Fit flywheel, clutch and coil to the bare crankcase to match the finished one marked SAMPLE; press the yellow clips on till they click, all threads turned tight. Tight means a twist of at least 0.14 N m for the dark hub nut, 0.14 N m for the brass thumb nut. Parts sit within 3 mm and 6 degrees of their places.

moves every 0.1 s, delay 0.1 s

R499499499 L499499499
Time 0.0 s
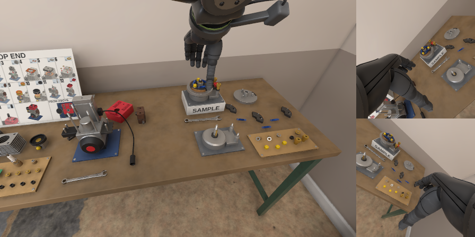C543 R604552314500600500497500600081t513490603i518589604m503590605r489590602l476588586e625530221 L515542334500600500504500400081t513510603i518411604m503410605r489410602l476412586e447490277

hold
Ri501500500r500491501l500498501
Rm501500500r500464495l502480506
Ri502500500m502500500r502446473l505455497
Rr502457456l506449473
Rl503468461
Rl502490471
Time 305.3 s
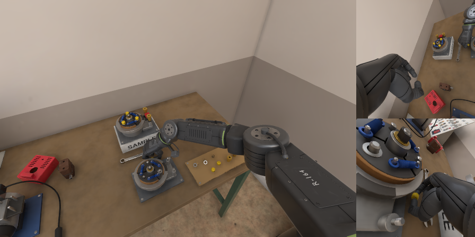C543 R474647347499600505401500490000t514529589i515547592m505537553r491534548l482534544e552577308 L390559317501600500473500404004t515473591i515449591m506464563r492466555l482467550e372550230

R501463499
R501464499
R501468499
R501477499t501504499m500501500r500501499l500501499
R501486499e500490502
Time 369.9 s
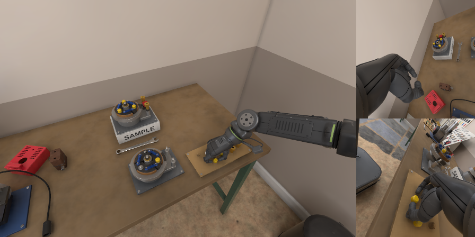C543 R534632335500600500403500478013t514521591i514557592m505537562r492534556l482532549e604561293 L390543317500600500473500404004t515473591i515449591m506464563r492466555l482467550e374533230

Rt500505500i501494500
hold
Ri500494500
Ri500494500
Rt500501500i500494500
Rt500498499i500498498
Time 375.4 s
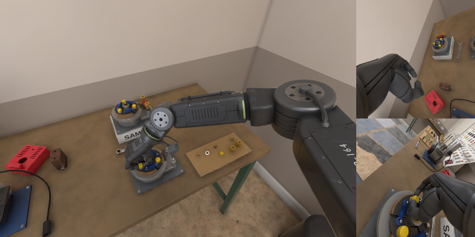C543 R471615319500600500407500463005t515526590i515549592m505538553r492536547l481535542e561551312 L390542317501600500473500404004t515473591i515449591m506464563r492466555l482467550e374532230

hold
hold
hold
Rt501510496i502490495r500501500
R501501499t501511495i502489494
Rt501512495i502488494
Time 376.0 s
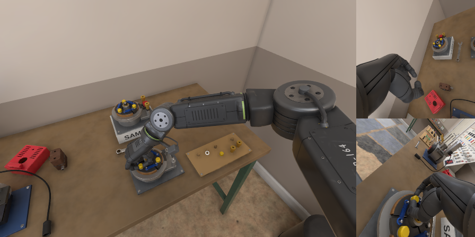C543 R471616319500600500407500463005t515526590i515549592m505538553r492536547l481535542e561551312 L390542317501600500473500404004t515473591i515449591m506464563r492466555l482467550e374532230

R501502499
R501503499
Rt502511495
R501504499t502511495
hold
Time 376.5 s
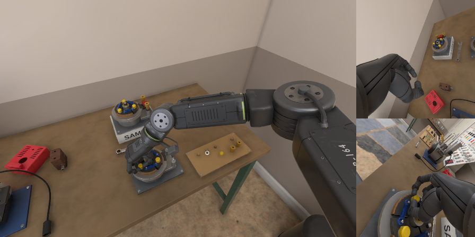C543 R471616319500600501407500463002t514527590i521546592m505538553r492536547l481535542e560551312 L390542317500600500473500404004t515473591i515449591m506464563r492466555l482467550e374533230

R500504500t503511495i496490493
R500505500
R500505500
hold
hold
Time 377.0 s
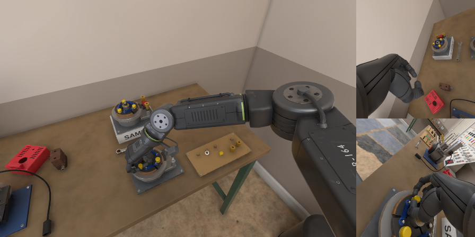C543 R471617319500600501407500463003t514527590i519547592m505538553r492536547l481535542e560552313 L390542317500600500473500404004t515473591i515449591m506464563r492466555l482467550e374533230

R500500500t504511495
hold
hold
hold
hold
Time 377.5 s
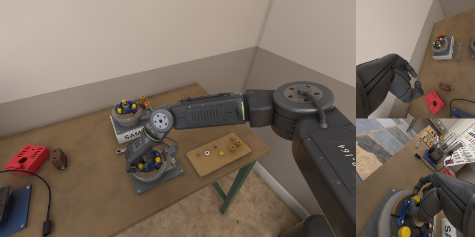C543 R471616319500600500407500463003t516526590i519547592m505538553r492536547l481535542e560552312 L390542317501600500473500404004t515473591i515449591m506464563r492466555l482467550e374532230

R501499499
hold
hold
R501500499
Rt502509497i499491495
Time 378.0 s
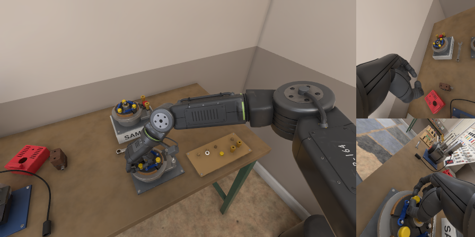C543 R471616319500600500407500463003t516526590i519547592m505538553r492536547l481535542e561551312 L390542317501600500473500404004t515473591i515449591m506464563r492466555l482467550e374532230

Rt501503499i499497498
Rt500499500i500501500
Rt500498500i499502500
Rt500497500i500502500
Rt500497500i500503500
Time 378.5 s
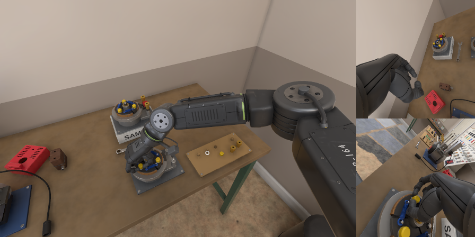C543 R471616319500600500407500463005t516525590i519548592m505538553r492536547l481535542e561551312 L390542317501600500473500404004t515473591i515449591m506464563r492466555l482467550e374532230

Rt499494500i499507500m500499503r500499502l500499502
Rt499495501i498507500m500500505
Rt498496501i497505500m500500506r500498505l501498505
Rt499498501m500500505r500499504l501499503
Ri498500500m500499504
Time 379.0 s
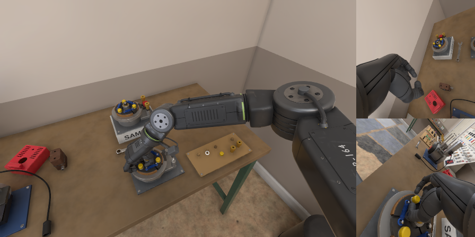C543 R471616319500600500407500463015t514519591i516556592m505537559r492534552l482533547e561551312 L390542317501600500473500404004t515473591i515449591m506464563r492466555l482467550e374532229

R501500500m500499503r500500503l500500501
Ri499500500m500500502r500500502l500500501
R501497500t499500500l500500501
R501493500m500500501r500500501l500500501
Rt499501500l500500501
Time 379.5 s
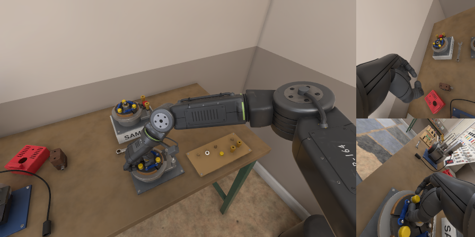C543 R471616319500600500407500463015t514519591i515556592m505537562r492534554l482533548e561551312 L390542317501600500473500404004t515473591i515449591m506464563r492466555l482467550e374532230

Rl500500501
R501498499t500502500l501500501
Rt501503500
Rl501500501
hold
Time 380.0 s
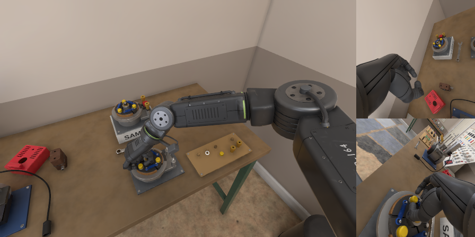C543 R471615319500600500407500463011t514522591i515556592m505536562r492534555l482533550e561551312 L390542317501600500473500404004t515473591i515449591m506464563r492466555l482467550e374532229

Rt500504500i500495500
Rt500504500
Ri500495500
Rt501503500i501495500
Rt500502500
Rt500498499i500499499
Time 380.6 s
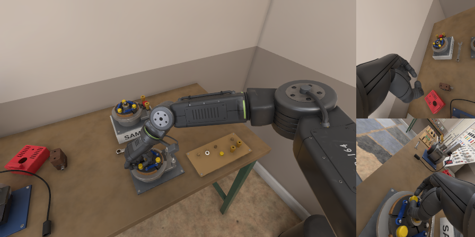C543 R471615319500600500407500463004t514526591i515550592m505536562r492534555l482533550e561551312 L390542317501600500473500404004t515473591i515449591m506464563r492466555l482467550e374532230

Rt500502497i500496497m500500499l500500499
Rm500500498r500500498
Rt501504498i501496498m500500497l500500498
Rt501505499i501495498m500500497r500500498l500500498
Rm500500497r500500498l500500498
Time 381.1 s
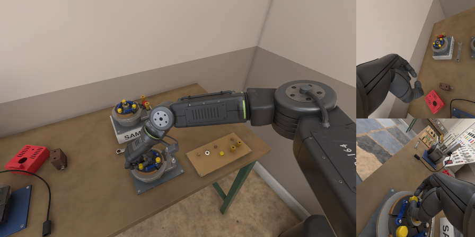C543 R471615319500600500407500463004t515526590i515549591m505536560r492534554l482533549e561551312 L390542317501600500473500404004t515473591i515449591m506464563r492466555l482467550e374532230

Rm500500497r500500498l500500498
Rr500500498
Rm500500497r500500498l501501498
hold
Rm500500498r500500498l500501498
R501500500
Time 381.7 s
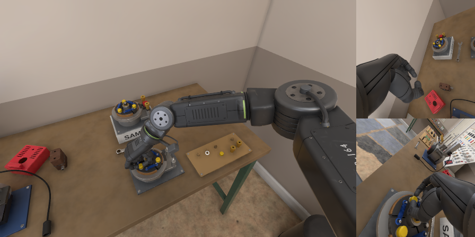C543 R471615319500600500407500463004t515526590i515549591m505537555r492534550l482534545e561551312 L390542317501600500473500404004t515473591i515449591m506464563r492466555l482467550e374532230

R500501501m500501498r500501498
hold
R500501501t500505498i501494498l500501499
R501502501t500506497i501493497r499501499
R501503500t500508497i501492496
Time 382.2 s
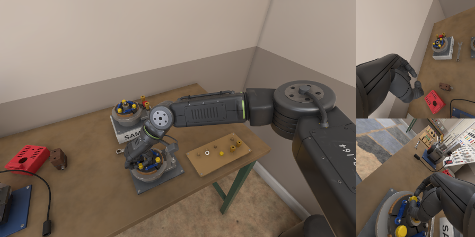C543 R471615320500600500407500463005t515526590i516549592m505537553r492535548l482535543e560551312 L390542317500600500473500404004t515473591i515449591m506464563r492466555l482467550e374532230

Rt500509496i501491495
R501503500t500510496i502490495
Rt500511495i502489494
hold
hold
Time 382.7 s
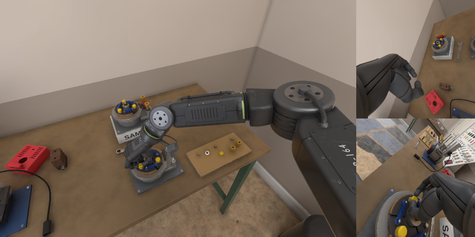C543 R470615320500600501407500463005t515526590i515549591m505537553r491536547l482535543e560551312 L390542317500600500473500404004t515473591i515449591m506464563r492466555l482467550e374532230

R501504501
hold
hold
hold
R501498501t500508496i501492496
R501492500t500503499i500497499
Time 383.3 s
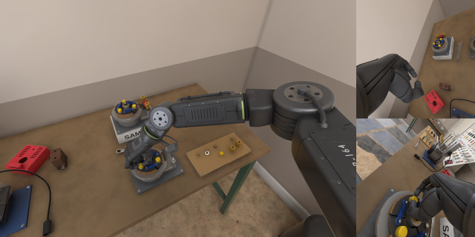C543 R470615320500600500407500463005t515526590i515549591m505537553r491536547l482535543e560552313 L390542317500600500473500404004t515473591i515449591m506464563r492466555l482467550e374532230

R501483500t500499500i500501500
R501474499t500498500
R501471497t499494501i499508500m500499503r500500501l500499502e502484499
R501474497i499508500m500499506r501497503e501486499
R501482498t499498500m500499506r500498505l501498504e500489499
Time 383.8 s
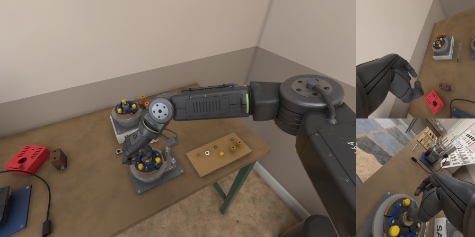C543 R471607319500600501407500463009t515523591i515552591m505537554r491536548l481535544e561548312 L390542317500600500473500404004t515473591i515449591m506464563r492466555l482467550e374532229

Rm500500505r500500504l500500503
Rm500500504r500500503l501499504
Rl500499503
R501499499r500500502
Rr500500502l500500501
R505498501500501500500i500501500
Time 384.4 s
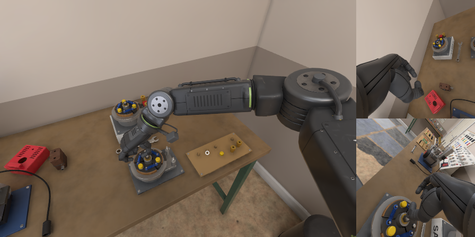C543 R471604319500600500407500463012t514522590i514557591m505536562r492534554l482533550e562545312 L390542317501600500473500404004t515473591i515449591m506464563r492466555l482467550e374532229

R511496503500503500500
R521497507500506500500
R531502511500510500500
R541508516500514500500e537498492
R549514519500517500500e542498489
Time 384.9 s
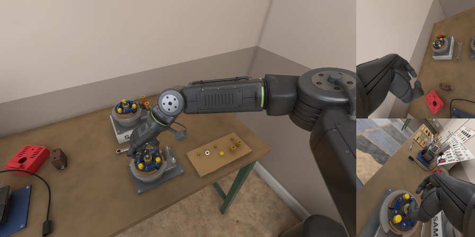C543 R478604322500600500404500471012t514522590i514558591m505536562r492534555l482533550e567544311 L390542317501600500473500404004t515473591i515449591m506464563r492466555l482467550e374532230

R554517521500519500500e545500486
R558519522500521500500e544502484
R559521523500521500500e543504482
R560522523500522500500e540506481
R559523522500521500500e537506480
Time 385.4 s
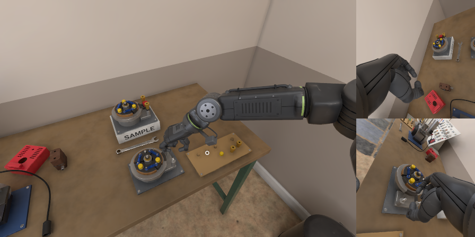C543 R500612332499600501400499499012t514522590i514558591m505536562r492534555l482533550e586544305 L390542317501600500473500404004t515473591i515449591m506464563r492466555l482467550e374533230

R556522522500521499500
R551521520500519499500
R545519517500516499500
R537517514500513500500
R529515510500510500500
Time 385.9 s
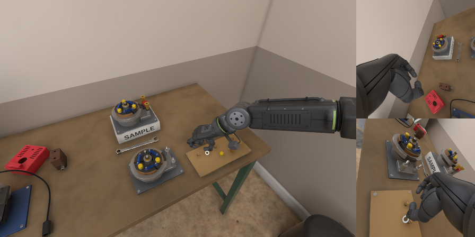C543 R522621341500600500404500527012t514522590i514558591m505536562r492534555l482533550e599547297 L390542317501600500473500404004t515473591i515449591m506464563r492466555l482467550e374533230

R519512507500507500500
R511507503
hold
hold
hold
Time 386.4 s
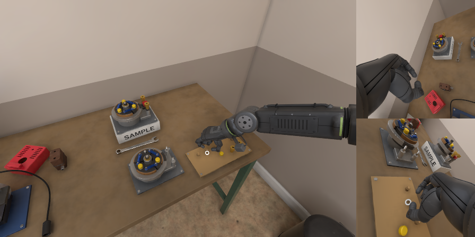C543 R528625343500600500406500534012t514522590i514558591m505536562r492534555l482533550e603550294 L390542317501600500473500404004t515473591i515449591m506464563r492466555l482467550e374533230

R500504500
R500509500e495501504
R500514500e493504506
R500516500e494505505
R500514500e496508504
R500511499e497507502
